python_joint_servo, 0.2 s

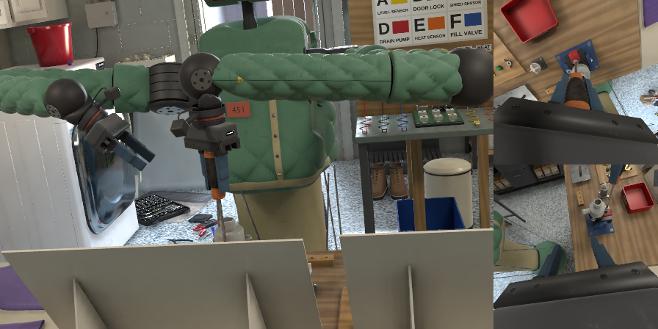R joints 118 72 -111 133 -52 51 138, 552 -192 243, 0 71 -70, 100 0 0, 55. L joints 94 29 -83 110 96 -97 42, 682 -12 217, 0 0 -100, -63 -77 0, 29. Torso joints 631. Camera 1869 259 584, -95 -17 -27, -14 98 -12
right.servo_j([2.063, 1.257, -1.945, 2.317, -0.913, 0.887, 2.414])
right.gripper.move(0.055)
left.servo_j([1.646, 0.511, -1.446, 1.915, 1.679, -1.695, 0.728])
left.gripper.move(0.029)
torso.move(0.631)

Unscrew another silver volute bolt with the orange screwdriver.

right.servo_j([2.059, 1.258, -1.948, 2.318, -0.917, 0.884, 2.412])
left.servo_j([1.657, 0.513, -1.466, 1.917, 1.684, -1.679, 1.224])
left.gripper.move(0.000)
torso.move(0.634)
